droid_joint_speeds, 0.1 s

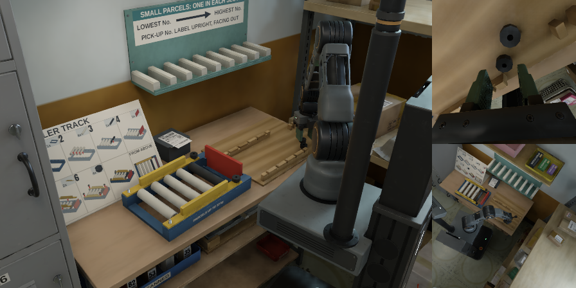R joints 54 35 113 0 32 -19, 303 -339 69, 0 1 -100, -59 -81 0, 41. Torso joints 484. Base. Camera -284 970 852, 54 -67 -51, -78 -63 1

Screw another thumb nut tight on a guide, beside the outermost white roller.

[0.00, 0.08, -0.02, 0.00, -0.06, 0.00, 0.57, 0.000, 0.000, 0.000, 0.00]
